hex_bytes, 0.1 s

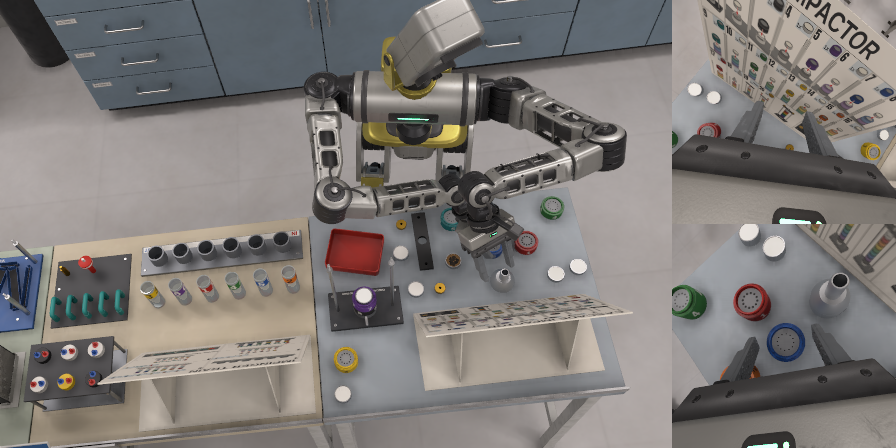R 269 1577 797, 52 82 -24, -42 0 -91, 74. L 236 1385 633, 25 86 -44, -87 0 -49, 56. Base. Camera 1625, -7 88 48, 100 8 0

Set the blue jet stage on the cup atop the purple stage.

7D980283780080080053A8008008008008008007E6800800800
